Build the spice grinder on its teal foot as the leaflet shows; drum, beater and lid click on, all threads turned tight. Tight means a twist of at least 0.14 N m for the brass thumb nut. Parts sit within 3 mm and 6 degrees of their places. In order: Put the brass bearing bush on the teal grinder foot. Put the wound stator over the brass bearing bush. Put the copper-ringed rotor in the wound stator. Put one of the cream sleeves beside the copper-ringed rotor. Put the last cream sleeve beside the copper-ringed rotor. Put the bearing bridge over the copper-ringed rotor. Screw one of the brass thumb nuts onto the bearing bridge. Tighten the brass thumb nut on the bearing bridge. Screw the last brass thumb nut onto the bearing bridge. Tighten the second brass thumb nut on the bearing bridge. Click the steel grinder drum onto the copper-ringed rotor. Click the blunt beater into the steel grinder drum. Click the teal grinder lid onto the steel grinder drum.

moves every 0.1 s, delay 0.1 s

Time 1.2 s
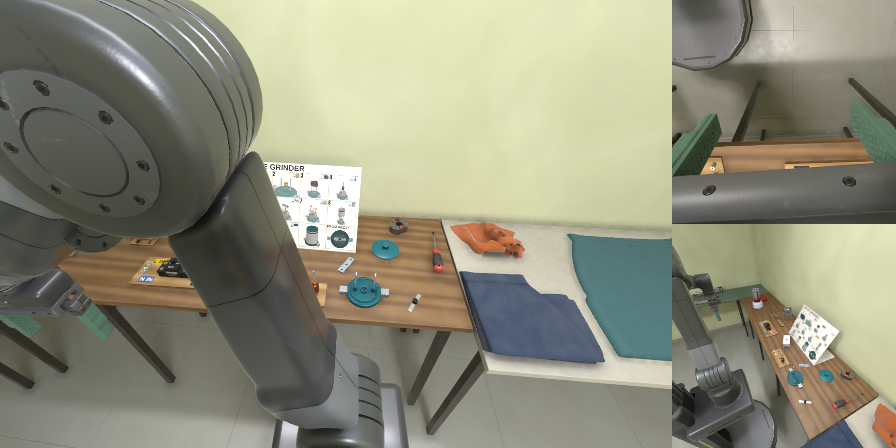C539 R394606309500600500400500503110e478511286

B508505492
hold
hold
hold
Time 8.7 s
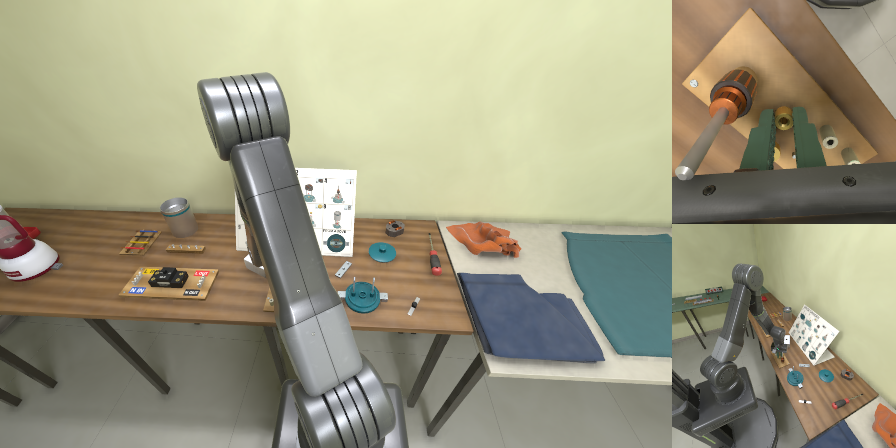C539 R472678377500600500436500423015e470532347

R501481499
R501471499
R501461499
R500453499
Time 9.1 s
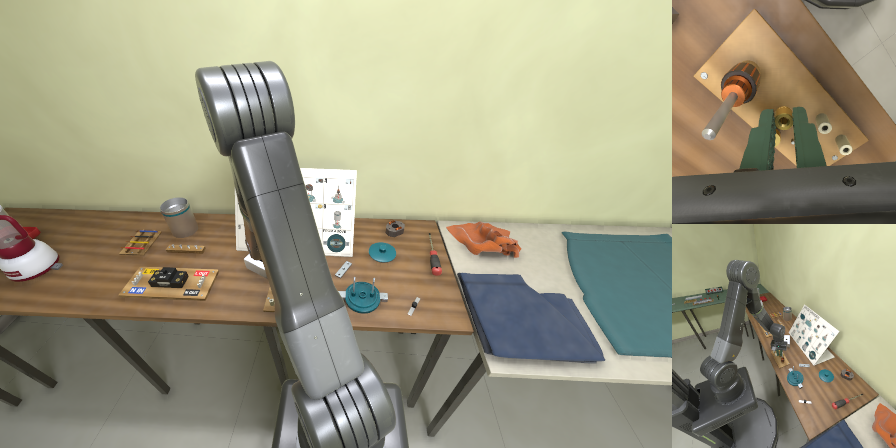C539 R472671377500600500436500423015e474527340

R504451500
R512453500500499500500
R525465501499498500500
R541484502499497500500
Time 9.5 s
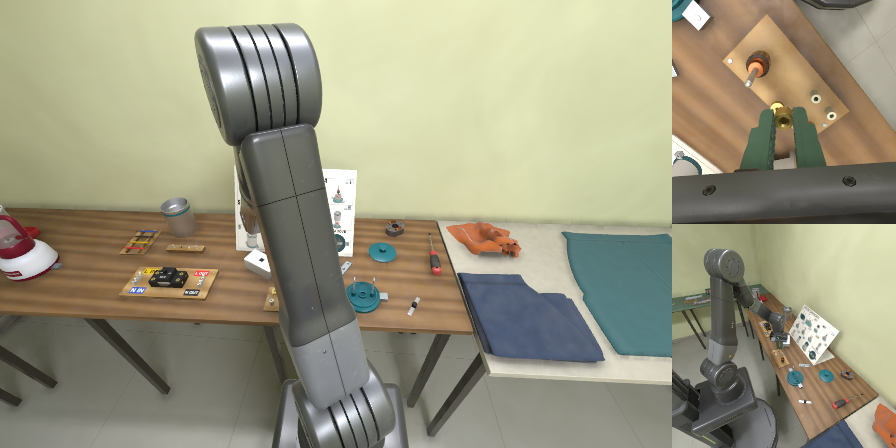C539 R474650377500600500436500423015e484516324

R551498504500496500500
R553503504501496500500
R553505503500496499500
R553506503500496499500
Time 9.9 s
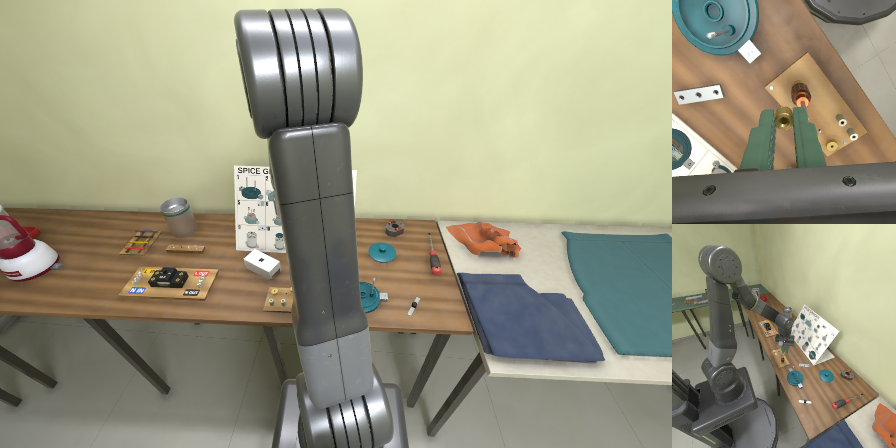C539 R494647379499600500440499420015e493514322

R551510503500496499500
R548514503501496499500
R537523502501497499500
R521534501
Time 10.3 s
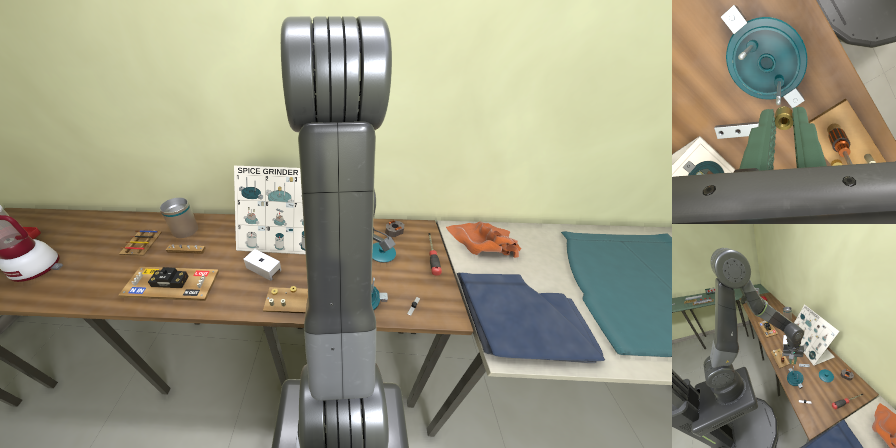C539 R516651380499600500445499416015e502517329

R507540500
R501537500
R500529500500500500500
R500520499
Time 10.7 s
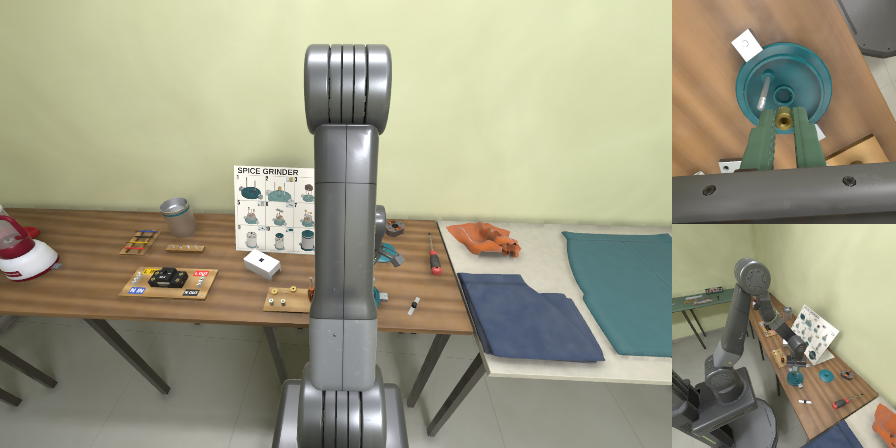C539 R521666381500600500446500416015e504524344

R500511499
R500504499
hold
hold
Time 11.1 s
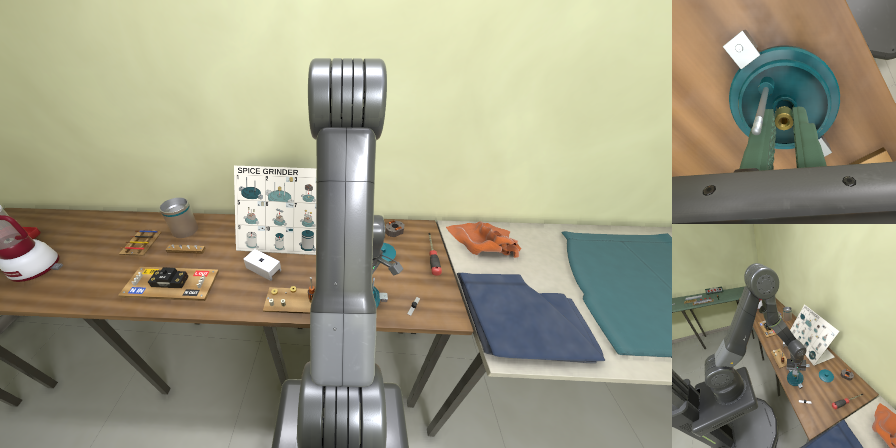C539 R521672381500600500446500416015e504528350

hold
R500504499500500499500
R500508499
R499509499500500499500
R500507499500500499510
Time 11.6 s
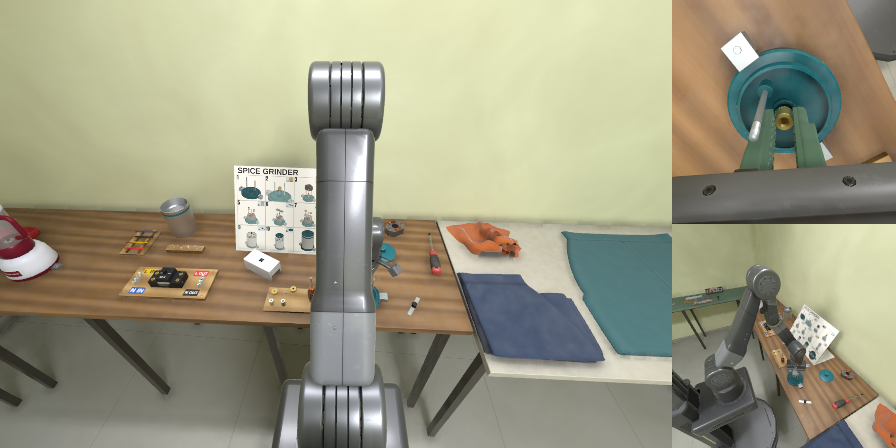C539 R521674381501600500446500416015e504530351

R500504499500500500507
hold
hold
hold
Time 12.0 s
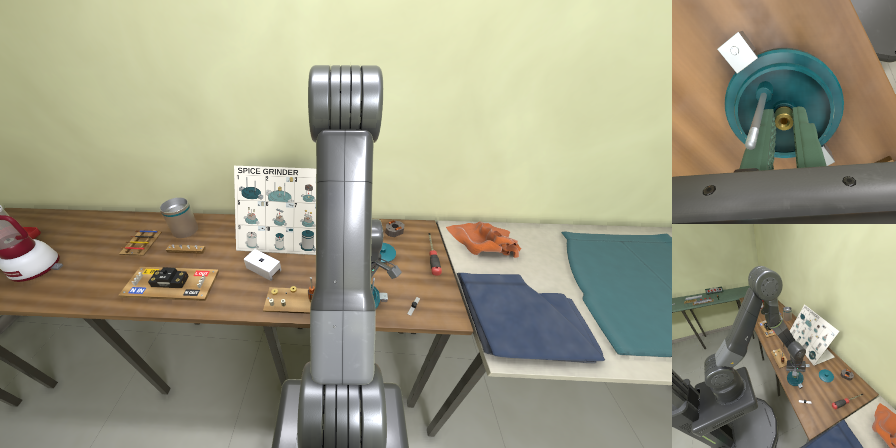C539 R521676381501600499446500416019e504531353

hold
hold
R500495499
R500492499
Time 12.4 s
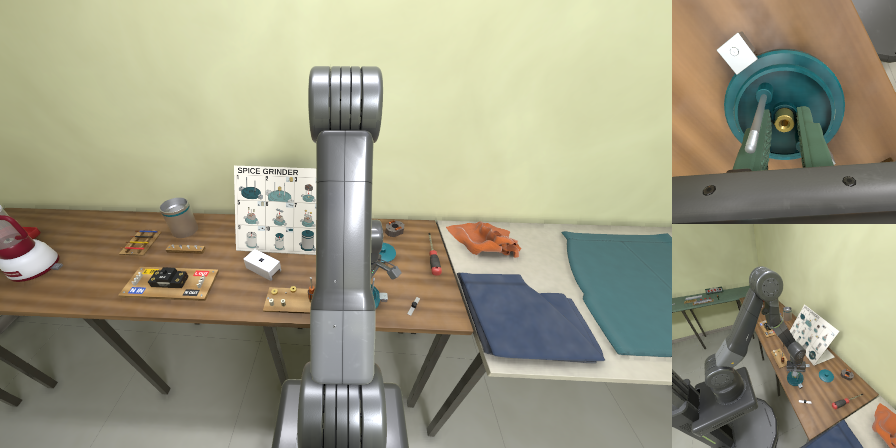C539 R521676381501600499446500416022e504531353

R500493499
hold
hold
R500499499500500500486
hold
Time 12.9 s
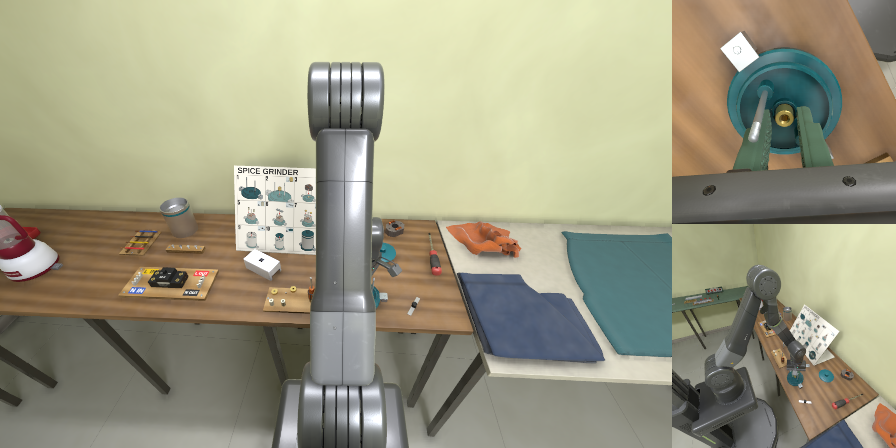C539 R521674381501600499446500416022e504529351

hold
hold
hold
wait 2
R500502499
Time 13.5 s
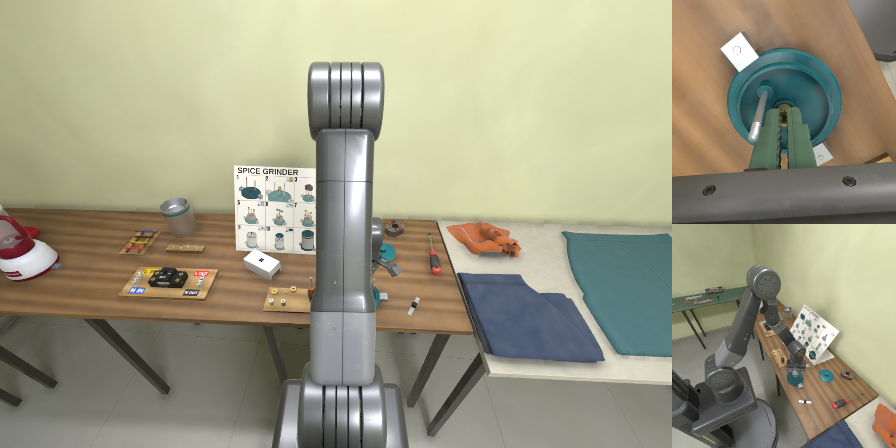C539 R521674381501600499446500416005e504529351

R500504499
R500506499
R499509499
R500511499
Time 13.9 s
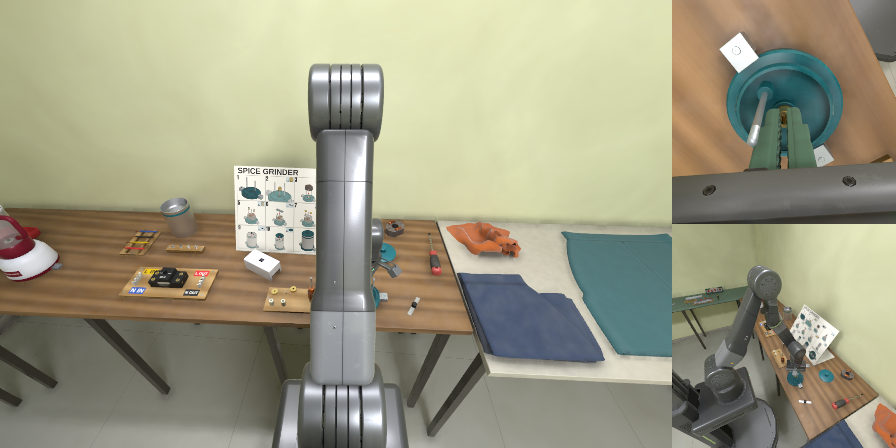C539 R521675381501600500446500416005e504530352

R500512499
R500514499
R500516499
R500517499
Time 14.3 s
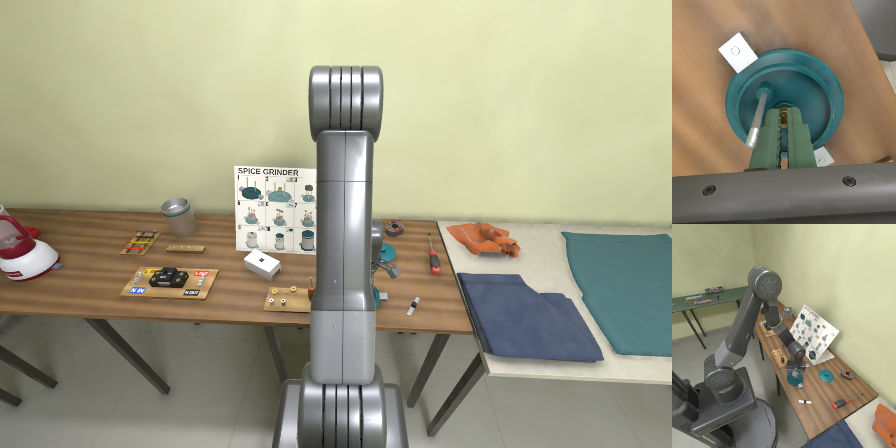C539 R521676382501600500446500416005e504531354

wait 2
R500513499
R500508499
R500500499
R500490499
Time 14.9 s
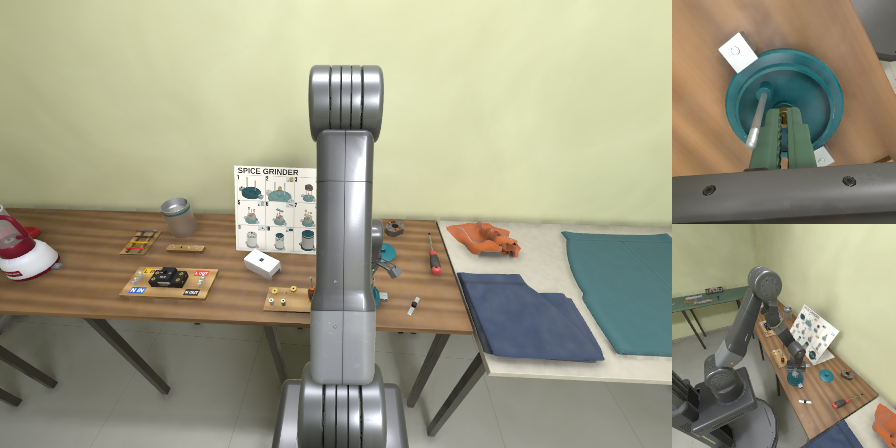C539 R521675381501600500446500416005e504530353

R500473499
R500460500500500500540
R502456503501502500540
R504458508501506500540
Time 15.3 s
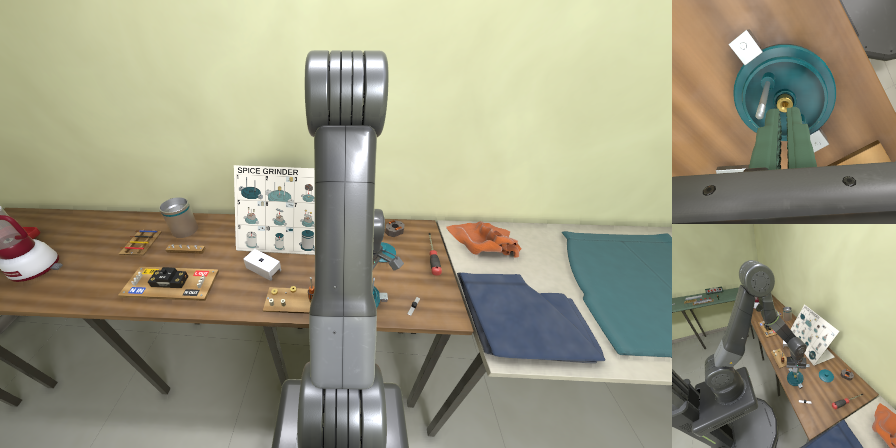C539 R521666381501600499446500416005e504524343

R507472515502515501540
R510488521502523502531
R512497526503526502500
R513499527503527502500
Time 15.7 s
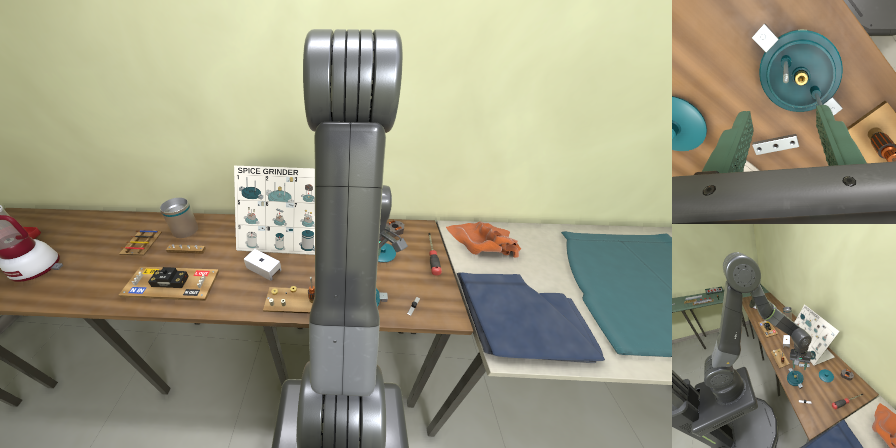C539 R524653387499600502430501429064e506519335

R513500527503527502500
R513500528503527501500
R513500528504527501500
R513500527504527502500
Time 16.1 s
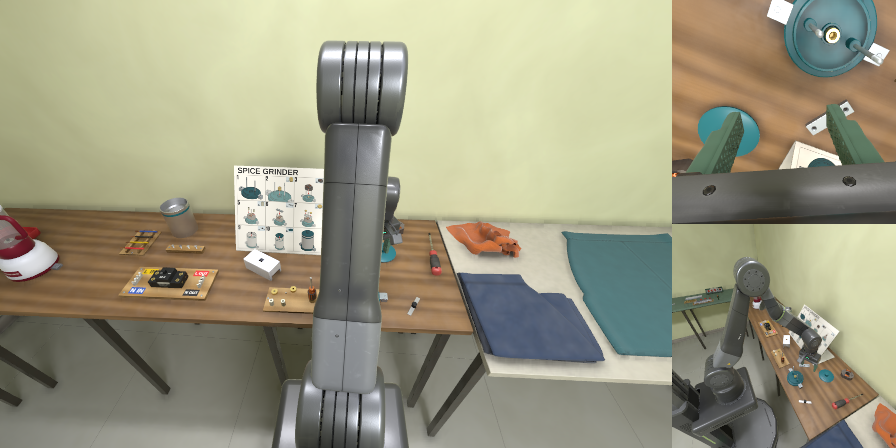C539 R530653400499600507407501463070e509523341

R514499527504527502500
R514499527503527501500
R514499527503526499500
R514499527503526498500
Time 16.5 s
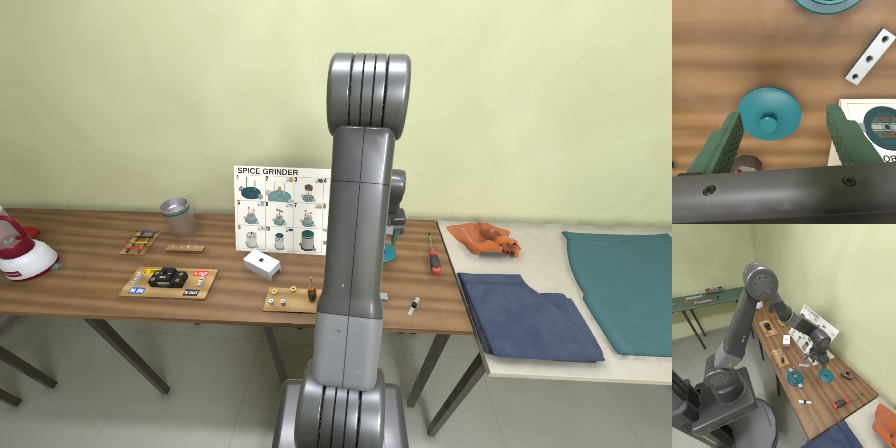C539 R536653412500599512400500503070e511527347

R514499527504527498500
R514500527504527498500
R515499527503527498500
R515499527503527498500
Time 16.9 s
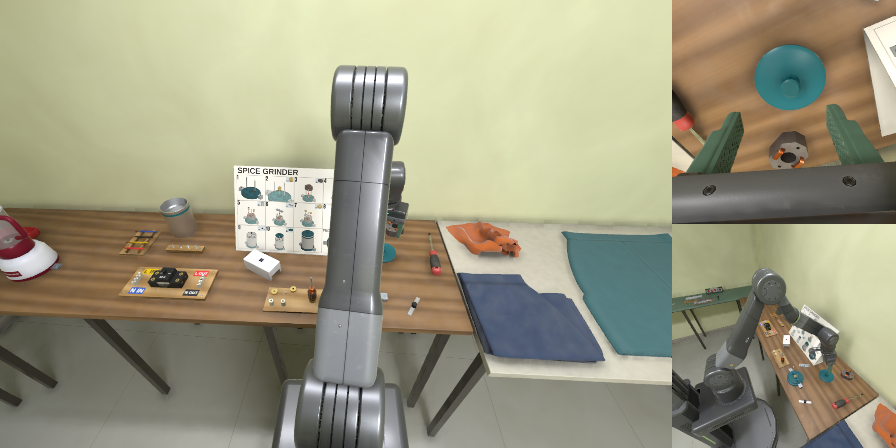C539 R542653424509599515409501542070e512531353

R515499526503527498500
R514499526504527498500
R515499528503525498500
R516500530503521499500
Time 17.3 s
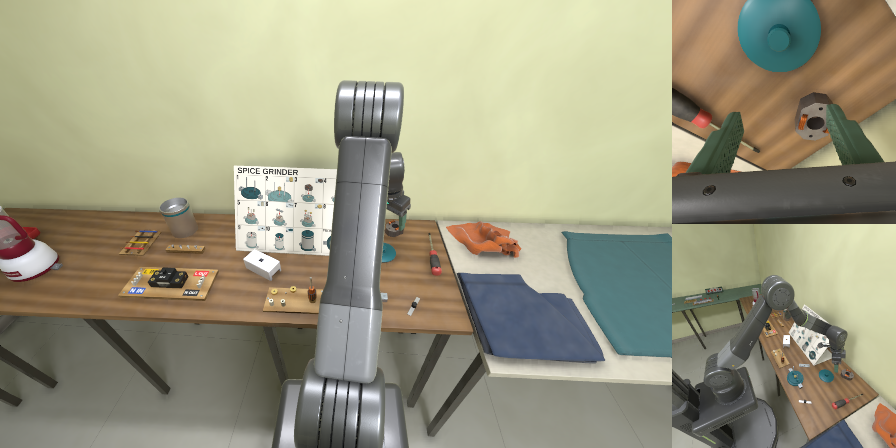C539 R549653436517598514434501575070e513538361

R518504535502513499500
R519508538
R514518527
R506526512
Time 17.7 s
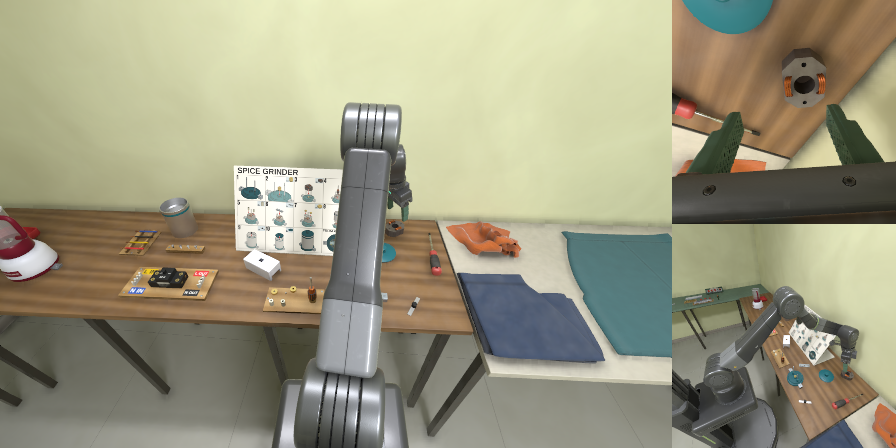C539 R556655452521597512451500587070e516550371

R501524503
R500516500
R499508499
R499502498
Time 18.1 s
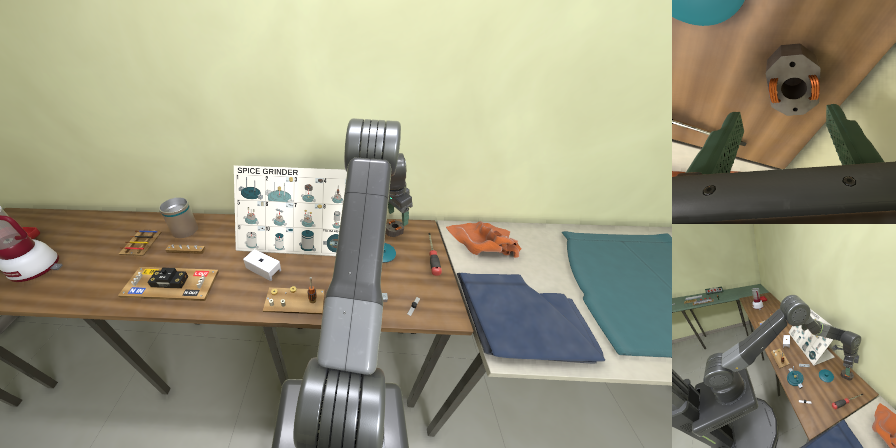C540 R558665455521597512451500587070e518557376

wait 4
R499499499
hold
hold
R499499499
hold
hold
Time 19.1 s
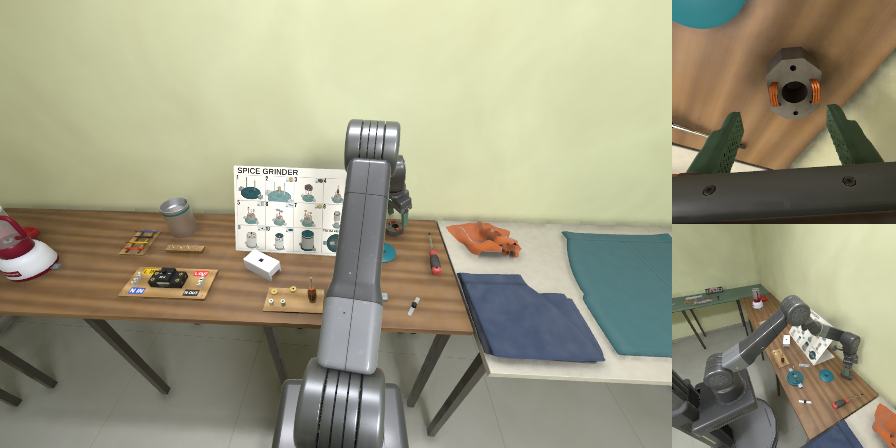C540 R558665455521597512451500587070e518557376

R498504505
R497509510
R498515507
R500518502
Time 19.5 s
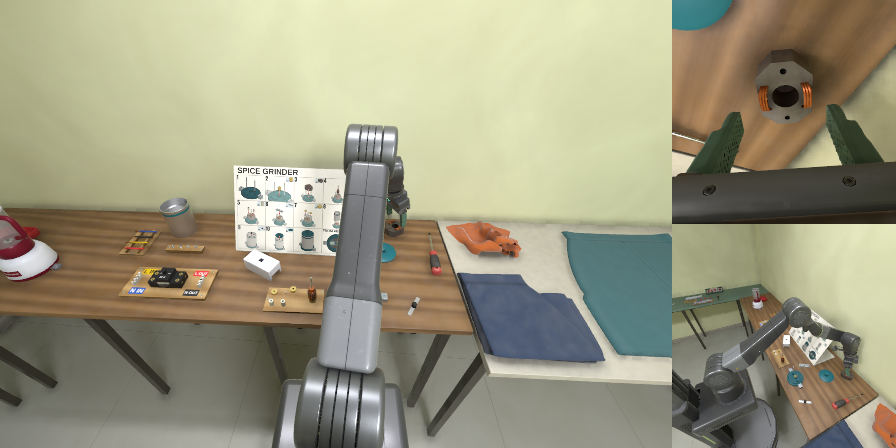C540 R557668458521597512451500587070e517560378

R500520499
R500520499
R499518499
R500513499500500500477
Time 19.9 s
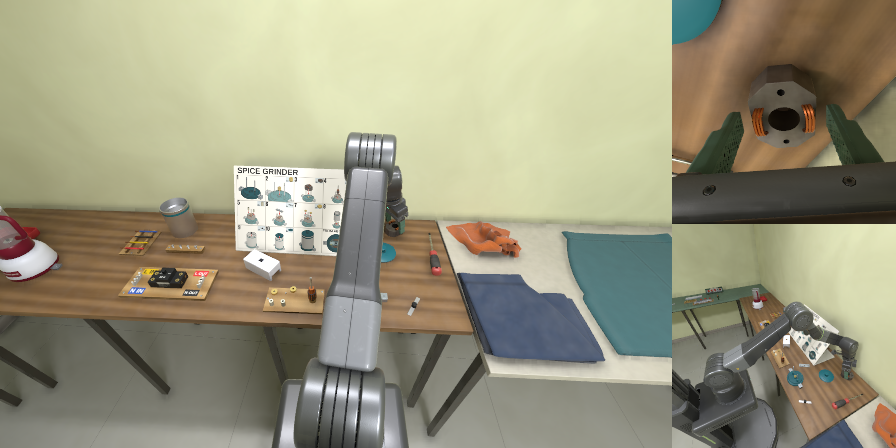C540 R557677458521597512451500587070e518566381

R500507499
hold
hold
R499498499
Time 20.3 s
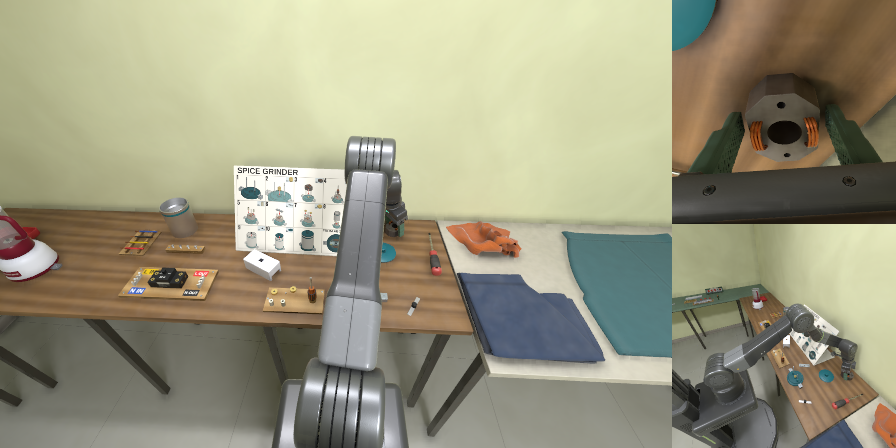C540 R557680458521597512451500587058e518568382

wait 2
R499496499500500500492
R499492499
R500481499
R500471499
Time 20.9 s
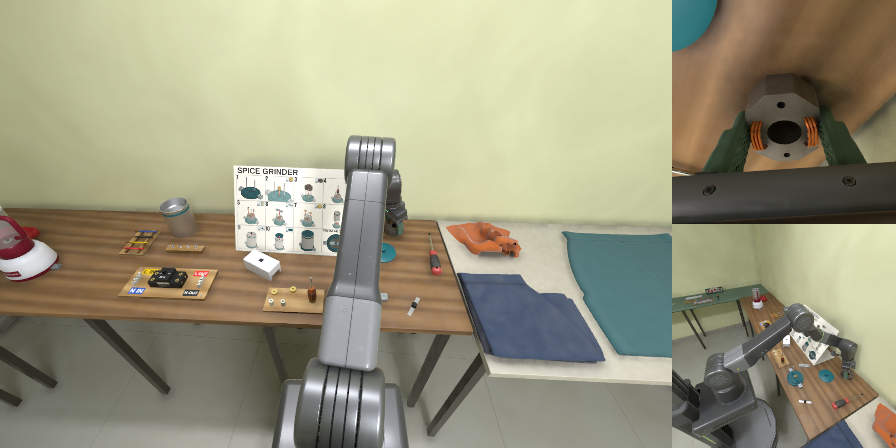C540 R557679458521597512451500587054e518567381

R499458499
R499449499
R498445495
R495450489
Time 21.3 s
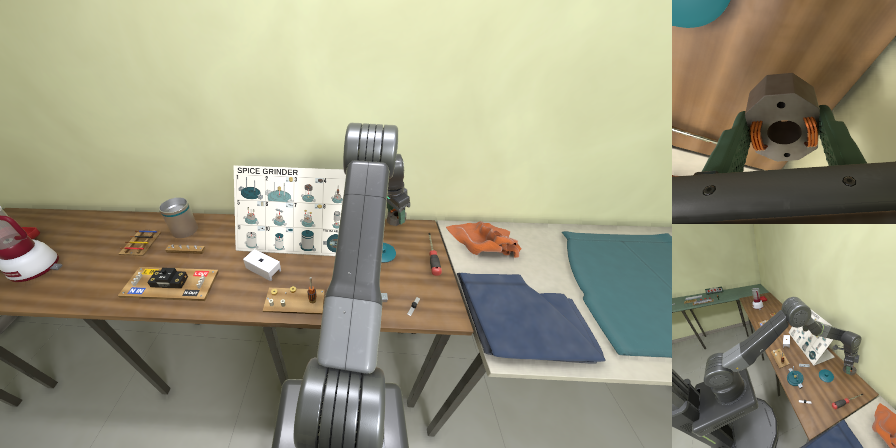C540 R557663458521597512451500587054e517558376

R488467474
R482485460500499500500
R483495462500489500500
R486498471500479500500
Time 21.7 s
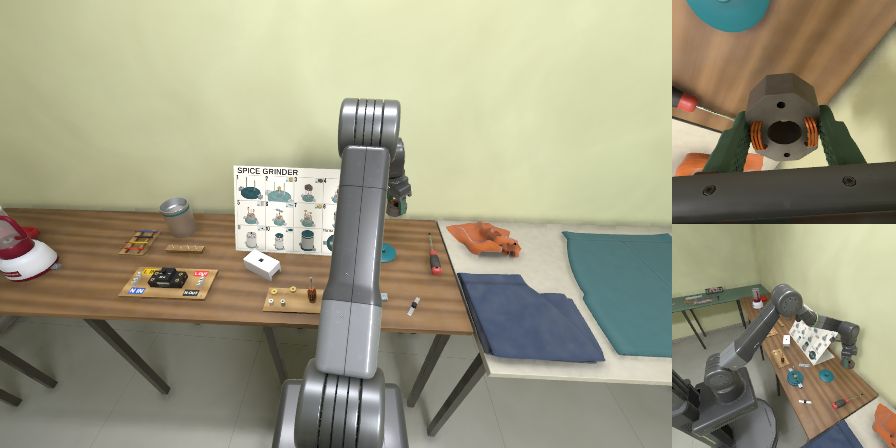C540 R553649447521597512450500587054e514544366

R488499476500475500500
R488499477500474500500
R489498477500473500500
R489498477500473500500
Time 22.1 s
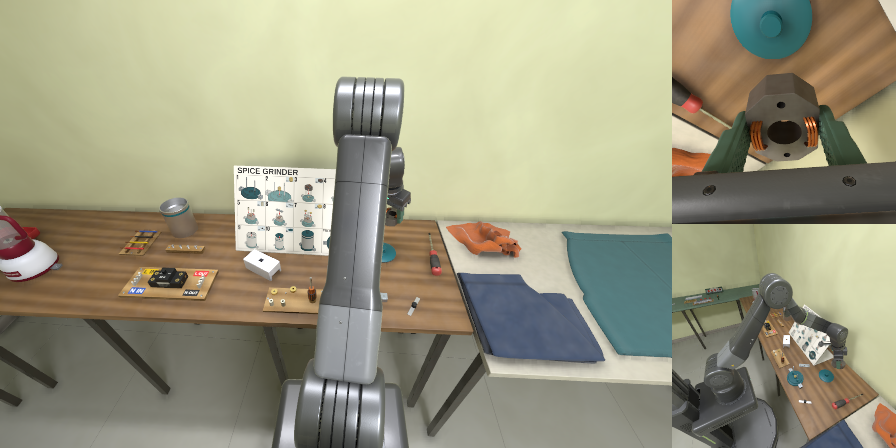C539 R547649436515597519423500564054e513535357

R488498477500473500500
R488499477500473500500
R488499477500473500500
R488498476500473500500
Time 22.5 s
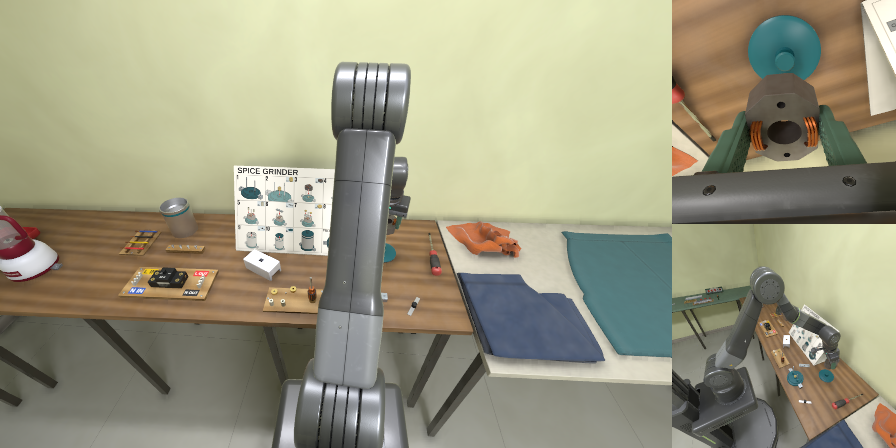C539 R542649427506597524404500528054e513529350

R488498476500473500500
R488498476500473500500
R488499476500473500500
R488499476500473500500
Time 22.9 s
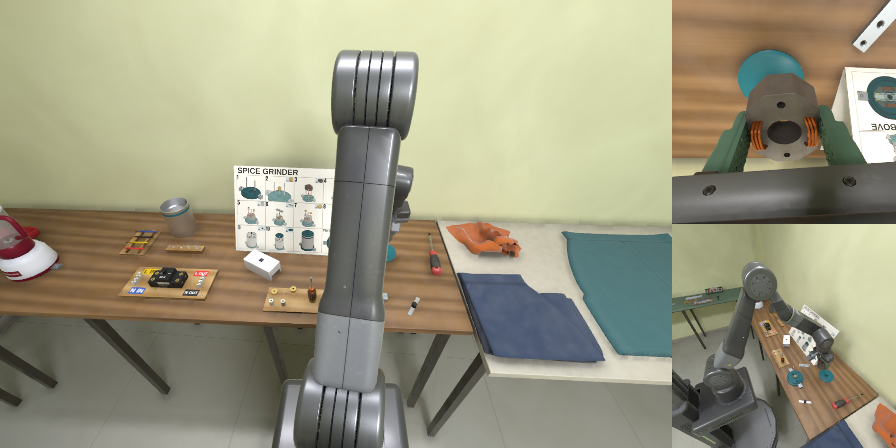C539 R537649417496597524401500487054e513525344

R488499476500473499500
R489498476500473499500
R488498475500473500500
R489498475500473500500
